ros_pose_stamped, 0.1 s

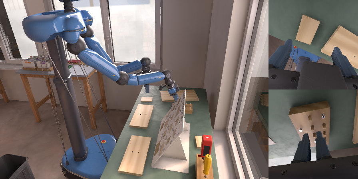R 737 -177 879, 37 -12 -92, 31 95 0, 17. L 524 -23 927, 0 0 -100, 0 -100 0, 94. Base. Camera 363 -1434 1648, 4 89 -46, 100 -7 -6
right_pose: {position: {x: 0.7373, y: -0.1767, z: 0.8795}, orientation: {x: 0.152, y: 0.968, z: -0.033, w: 0.196}}
right_gripper: {position: 0.0170}
left_pose: {position: {x: 0.5241, y: -0.0233, z: 0.9269}, orientation: {x: -1.000, y: 0.000, z: 0.000, w: 0.000}}
left_gripper: {position: 0.0940}
base: {forward: 0.0000, left: 0.0000, turn_left: 0.000}

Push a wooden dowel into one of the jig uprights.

right_pose: {position: {x: 0.7371, y: -0.1768, z: 0.8681}, orientation: {x: 0.154, y: 0.968, z: -0.032, w: 0.197}}
left_pose: {position: {x: 0.5241, y: -0.0234, z: 0.9269}, orientation: {x: -1.000, y: 0.000, z: 0.000, w: 0.000}}
